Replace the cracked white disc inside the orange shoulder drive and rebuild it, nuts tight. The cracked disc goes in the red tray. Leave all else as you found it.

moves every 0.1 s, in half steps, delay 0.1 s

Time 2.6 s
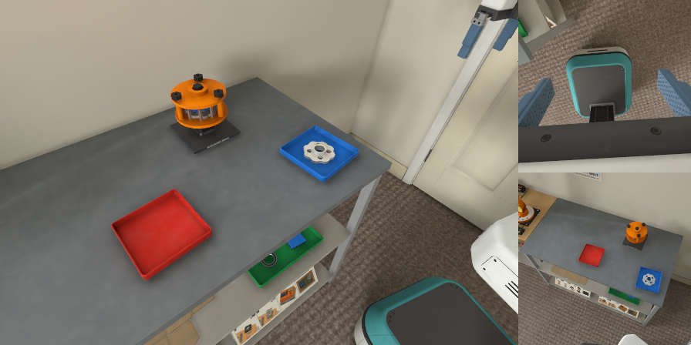C546 R635573422500600500592500539110e654471341

hold
B500500502
B500500506
B500500513
B500500522
B500500531
R498500500 B500501540
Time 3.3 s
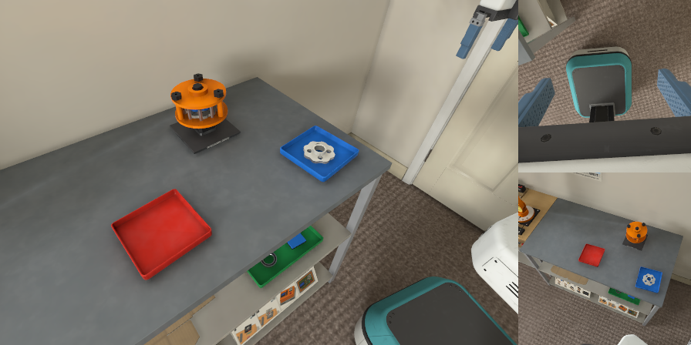C546 R632573421500600500591500541110e653471341

B500501548
B500501556
B501501564
R498500500 B501502573
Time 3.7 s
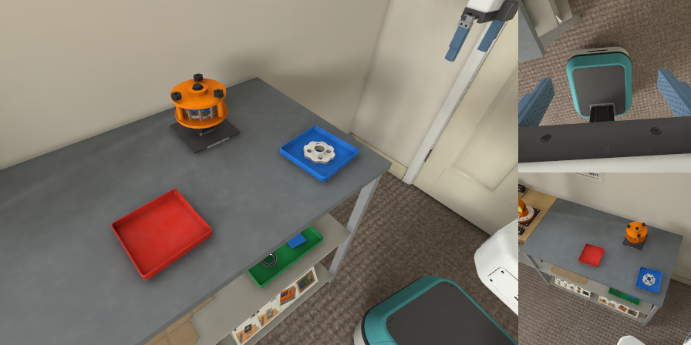C546 R623573418500600500588500548110e651471340

B501503581
B500503588
R502498498 B501504593
B501506599
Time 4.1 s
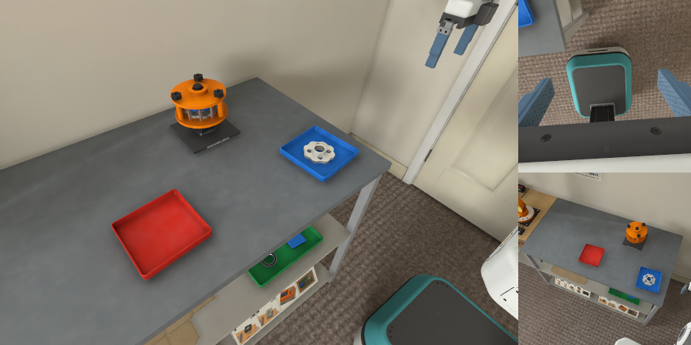C546 R607573410500600500580500560110e646471338

B500505605
R502500498 B499506610
B500509612
R494502499500498500500 B500510616
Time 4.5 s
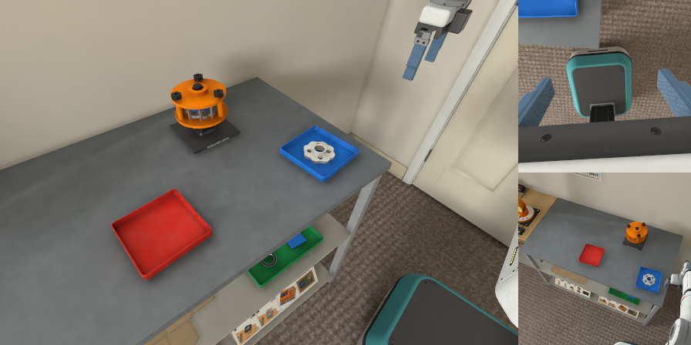C546 R584572395500600500564500577110e637471332

R500500500 B499510620
B501513620
B502515620
B500512623
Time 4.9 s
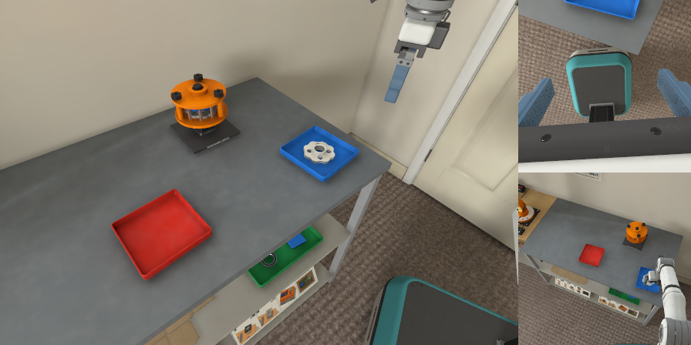C546 R563573372500600500542500591110e632471325

B502516626
B505520616
B503516610
B502515612
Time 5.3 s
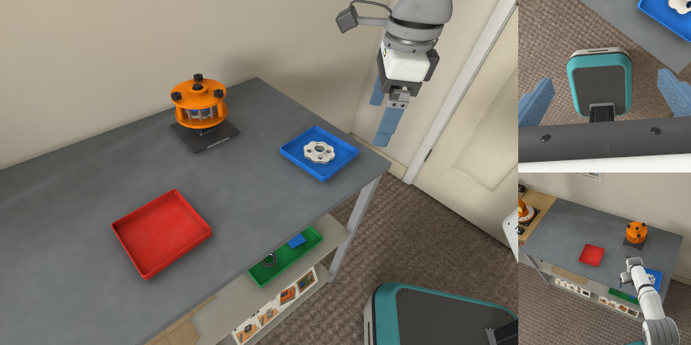C546 R547574340501600501514499599110e627471315

B507522598
B505519588
B501516588
B503521585
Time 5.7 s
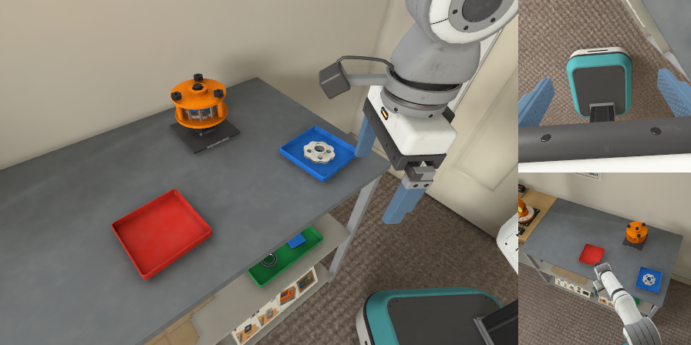C546 R541573308500600500486500599110e624471304

B502523580
B499520583
B502524579
B501526569
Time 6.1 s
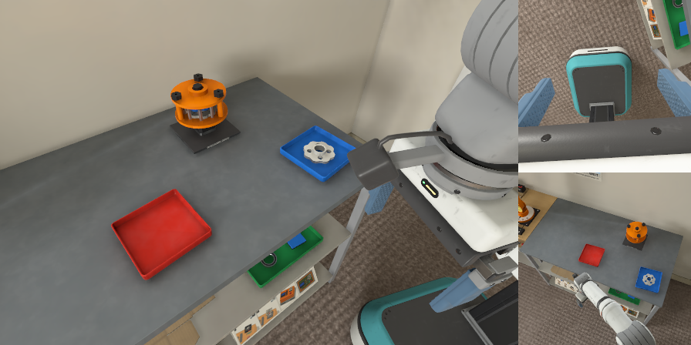C546 R543572283499600499466500594110e623471295

B499524566
B500526563
R498500500 B500529553
B497527547
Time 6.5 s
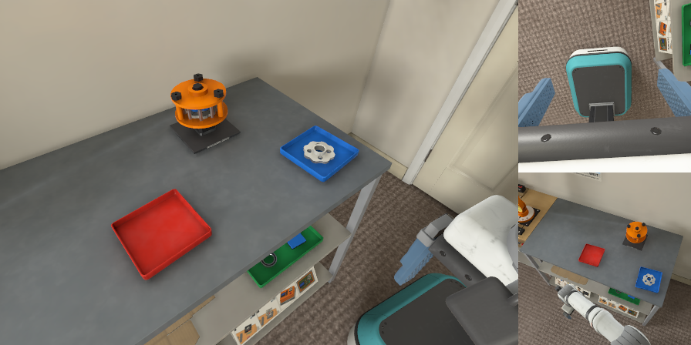C546 R546573260500600500450500587110e624471289

B497528548
R502498500500502500500 B496530542
B495530538
B496530534
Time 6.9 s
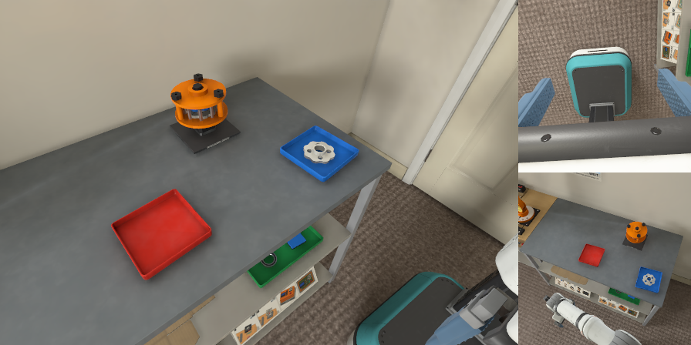C546 R550573249500600500442500582110e624471286

B497531529
R499502496 B497531519
B499531512
B505532509
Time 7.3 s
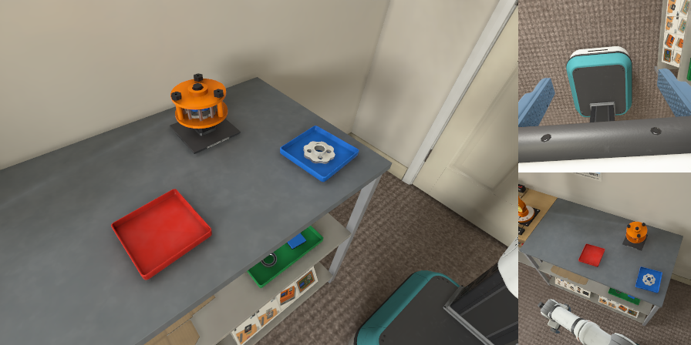C546 R553573244500600500438500579110e625471284

R500500498 B514532503
B526531493
B536530485
R496502499 B543529482
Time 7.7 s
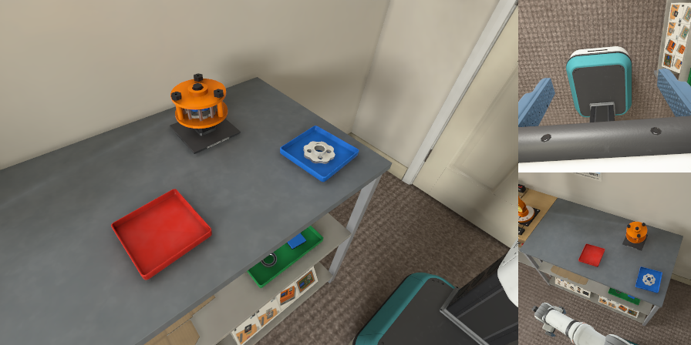C546 R552572236500600500435500576110e622471279

B547528481
B548527480
B545527480
B539526479
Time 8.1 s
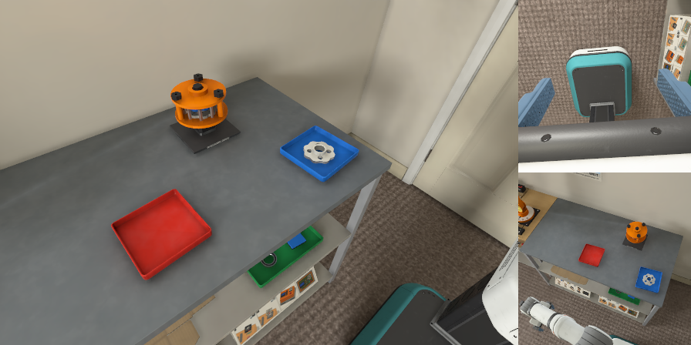C546 R536573223500600500435500576110e605471265

B531526479
B521526479
B510526478
R502498502 B505526474
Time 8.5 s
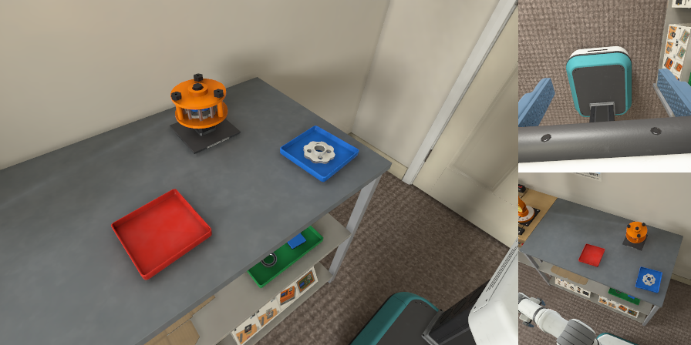C546 R528573216500600500435500576110e599471260

B504525473
B506525470
B509525460
B512524448
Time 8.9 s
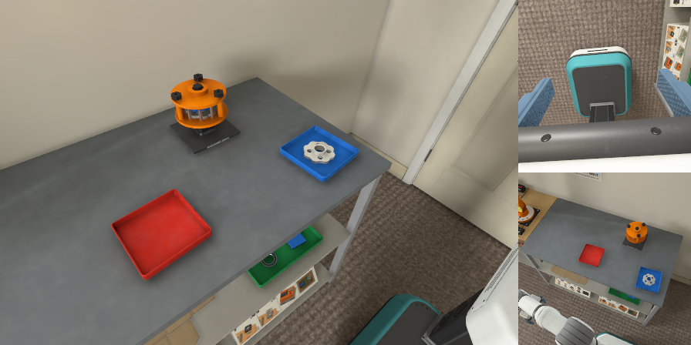C546 R525573219500600500438500578110e596471259

R500500502 B514523434
B515523420
B517522408
B519520398
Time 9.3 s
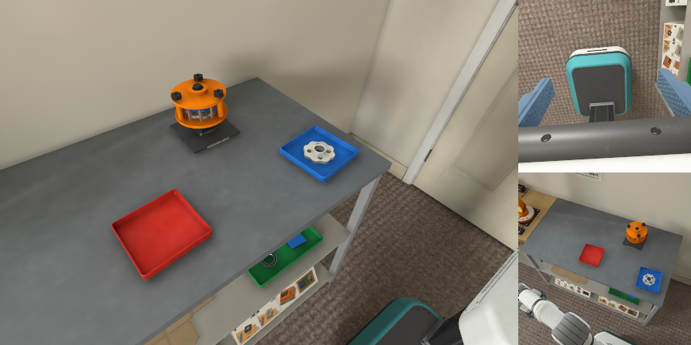C546 R517573224500600500443500582110e591471259

R498500502 B522518388
R498500502500502500500 B523517378
R498500502 B524516369
R500500502 B525513362
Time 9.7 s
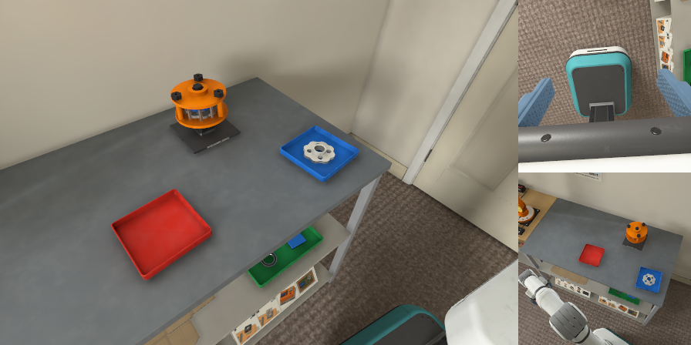C546 R502573237500600500458500591110e581471261

B527510355
B527509348
B527507344
B528502344
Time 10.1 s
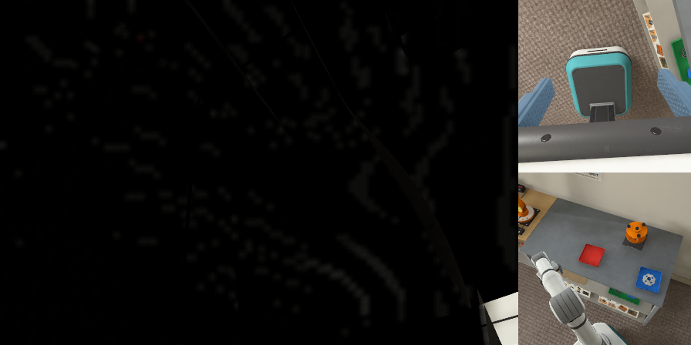C546 R488573261500600500479500598110e569471266

R497502505 B528499343
B527499341
B530493352
B534487369
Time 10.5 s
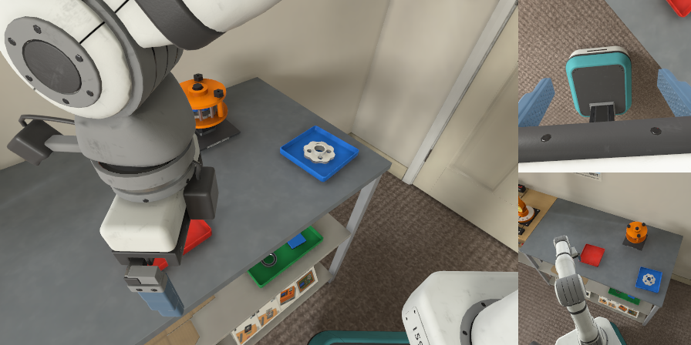C546 R481572290500600500506500600110e561471273

R492508510 B530493381
B529491384
B531484406
R495508515 B529485414
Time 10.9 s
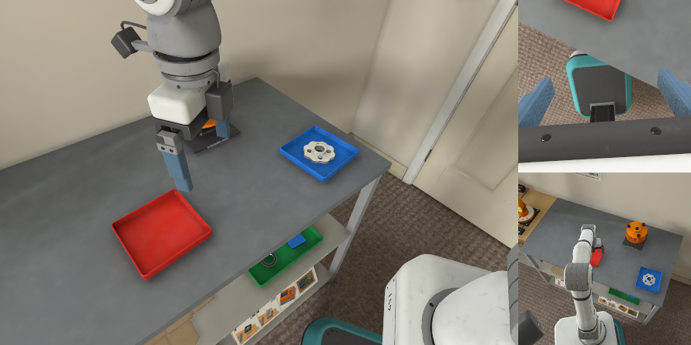C546 R482572334500600501540499592110e550471292

B527487417
B529481431
B525481433
R498500498500498500500 B520483433
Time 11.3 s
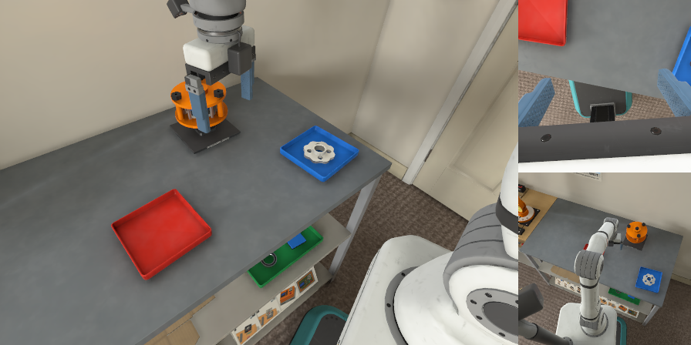C546 R487573363500600500559500580110e545471304

B520478444
B517476450
B513477451
B511475459
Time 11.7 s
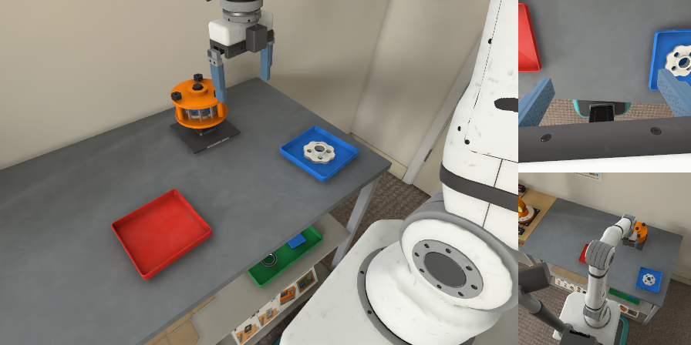C546 R495573381500600500572500569110e542471313

B509472469
B506473473
B505472480
B503471489
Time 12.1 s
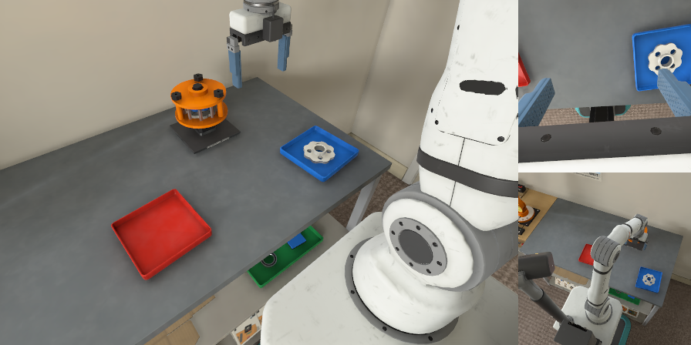C546 R501573390500600500578500563110e542471318

B501470493
hold
hold
R500500500
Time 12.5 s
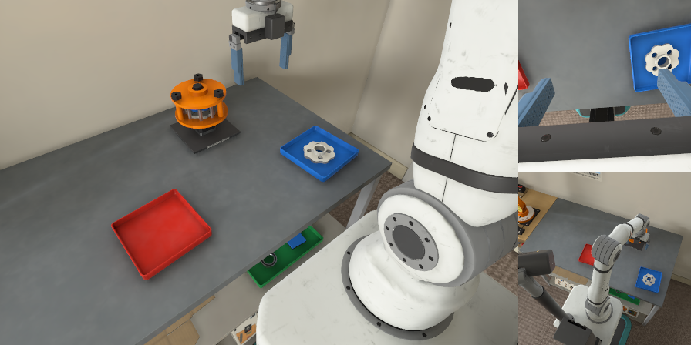C546 R502573391500600500579500561110e542471319

hold
hold
hold
hold
R482496506500508500500 B500500500
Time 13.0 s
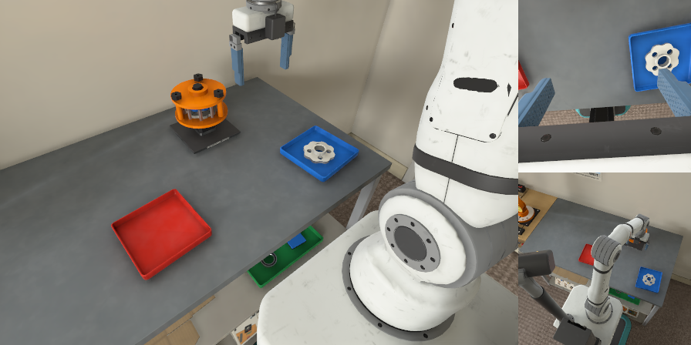C546 R502573391500600500579500561110e542471318

R464490517500520500500
R434490531498536500500
R414494539498554500500
R394496547500572500500
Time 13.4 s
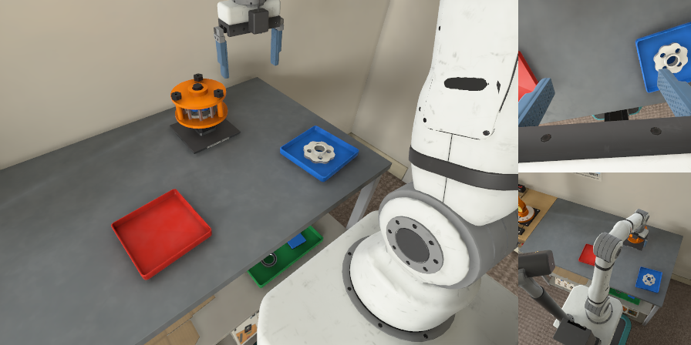C546 R493571395500600500588500547110e538473322

R385496551502584500500
R382498554500590500500
R382500554500592500500
R387502551500584500500
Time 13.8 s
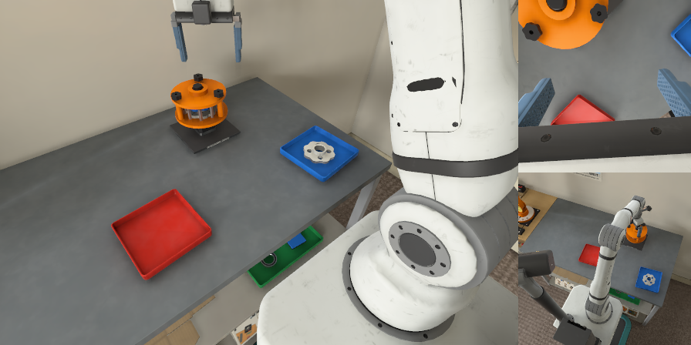C546 R467571407501600499598499483110e522483337

R396502545502570502500
R419504536502550502500
R441504526502532502500
R470502514502516500500
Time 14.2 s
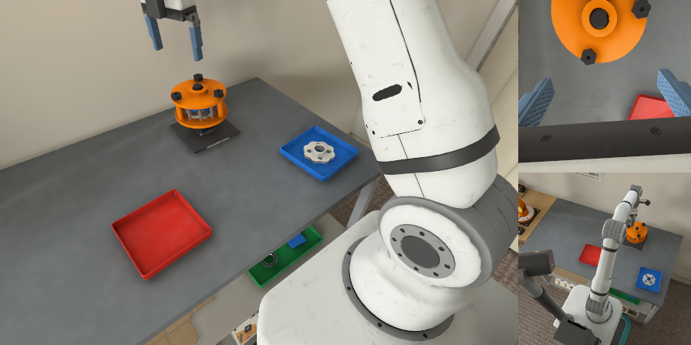C546 R451571413500600499586499449110e512492344

R489500506
hold
hold
hold
R494502499500514500460
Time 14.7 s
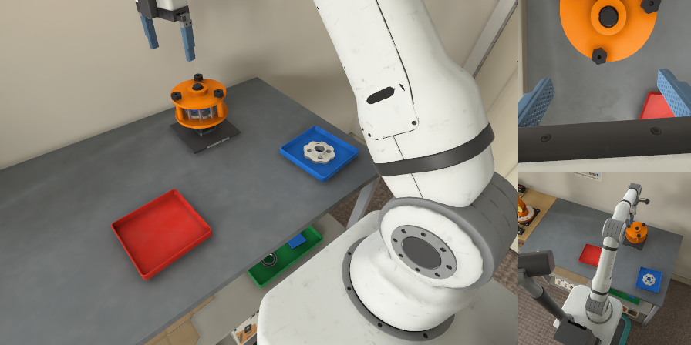C546 R448571415500600500584500445110e509495346

R486508497500532500460
R484526497500556500460
R488544497500576500460
R494556499500594500460
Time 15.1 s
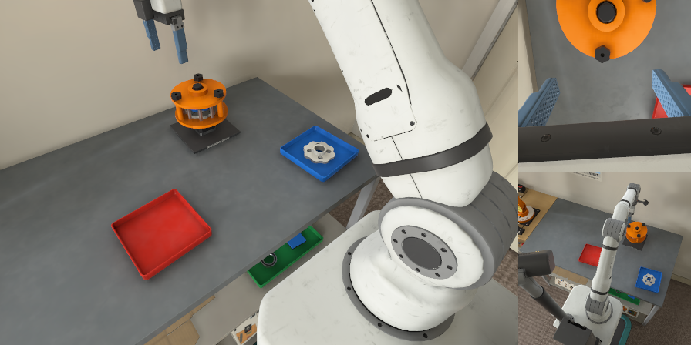C546 R446573414500600500571500429094e508496347

R496558499500606500460
R498560500502610500460
R500560500502604500500
R500554500502584500500
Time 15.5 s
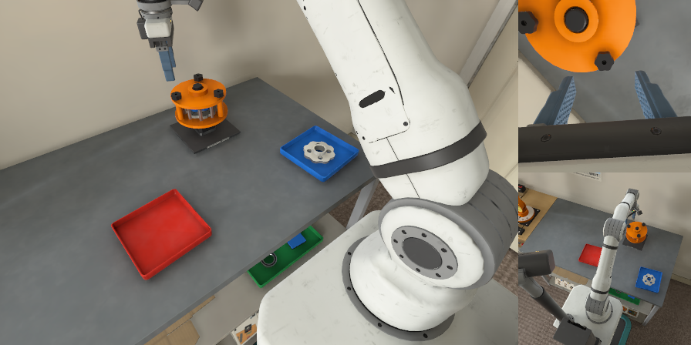C546 R445587414500600500500500400054e505499349

R500544498500560502500
R500526498500532502500
R500508500500512500500
R500498500
